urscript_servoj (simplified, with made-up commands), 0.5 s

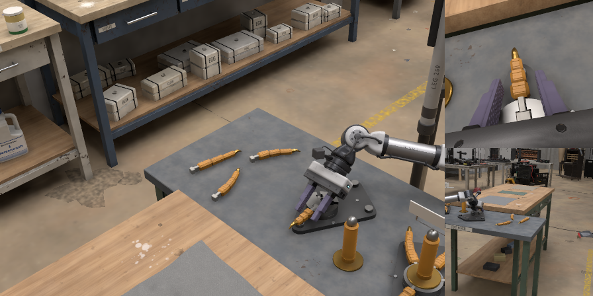R joints -16 69 81 96 154 69 -58, 853 -350 901, 73 -30 -61, -38 -92 0, 42. Torso joints 633. Base. Camera 1889 -35 1875, -72 -38 -58, -43 90 -6
servoj([-0.2718, 1.1978, 1.4210, 1.6677, 2.6886, 1.2089, -1.0170])
rq_move(157)
set_torso([0.633])
set_base([0.000, 0.000, 0.0000])

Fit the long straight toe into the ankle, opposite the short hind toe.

servoj([-0.2591, 1.2565, 1.3602, 1.6840, 2.6102, 1.2686, -0.9900])
set_base([0.000, 0.000, -0.0001])
